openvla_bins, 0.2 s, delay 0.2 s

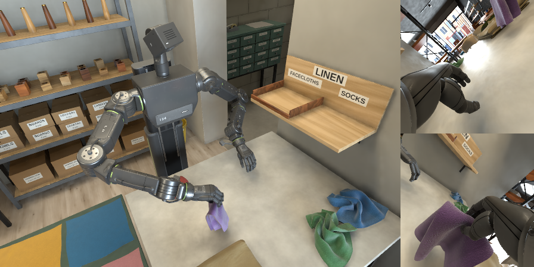R 58 252 902, 50 67 54, 86 -47 -22, 8, tips 11 32 103, 17 53 105, 3 54 105, -11 49 103, -24 49 92. L 225 171 1190, 21 94 29, -33 -21 92, 44, tips 13 -11 104, 18 -67 105, 3 -67 105, -11 -68 102, -23 -70 91. Base. Camera 907, -8 -81 -58

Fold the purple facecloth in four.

115 140 115 129 140 135 2 128 128 128 128 128 128 128 128 128 128 128 128 128 128 128 128 128 128 128 128 128 139 128 128 128 128 128 128 128 128 128 128 128 128 128 128 128 128 128 128
